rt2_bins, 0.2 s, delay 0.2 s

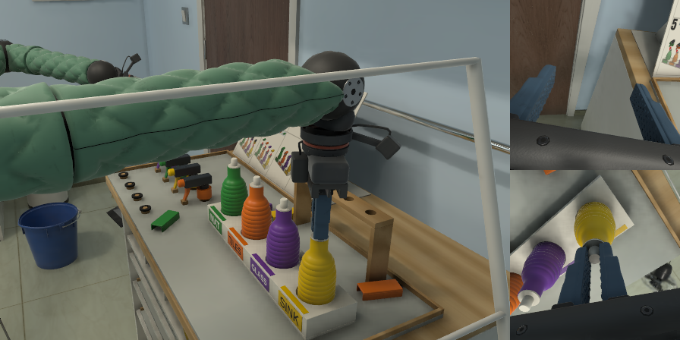R 917 -392 165, -1 0 -100, -11 -99 0, 11. L 650 503 151, 91 11 -41, 12 -99 0, 78. Base. Camera 751 -969 498, 11 92 -38, 99 -12 0

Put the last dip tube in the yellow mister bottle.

0 128 128 128 128 128 128 159 128 128 128 128 128 128 74 128 128 128
